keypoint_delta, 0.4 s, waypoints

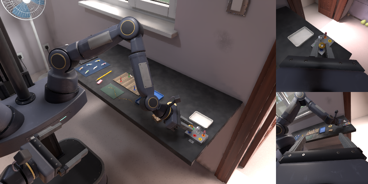R -209 491 376, 58 15 80, 75 27 -60, 110. L 225 689 596, 82 56 -9, -11 0 -99, 21. Camera 1509, -1 63 77, 100 1 0

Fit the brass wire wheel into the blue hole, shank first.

R500500500 L500506499501501510499501492
